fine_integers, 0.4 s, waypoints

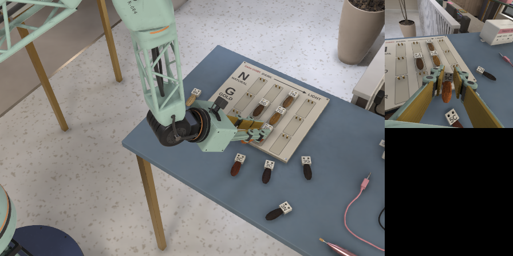R 589 685 78, 37 73 -57, 90 -44 2, 24. Camera 914 -45 1082, -38 49 -78, 81 58 -3
58916,68524,7789,-20598,-12947,-10851,2449

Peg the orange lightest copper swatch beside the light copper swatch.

63265,72371,7365,-17638,-15474,-9190,0
